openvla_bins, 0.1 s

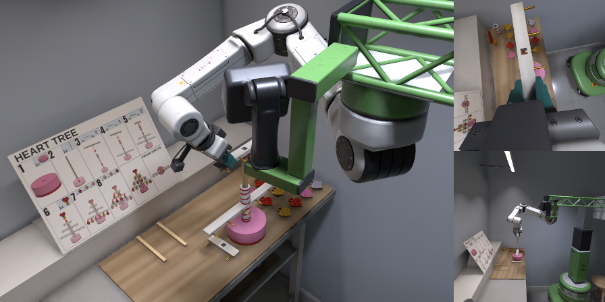R -1 24 1069, 44 41 80, 71 38 -59, 25. Base. Camera 962, -4 -81 -58

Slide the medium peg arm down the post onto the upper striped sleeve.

128 131 130 128 128 128 0 128 128 128
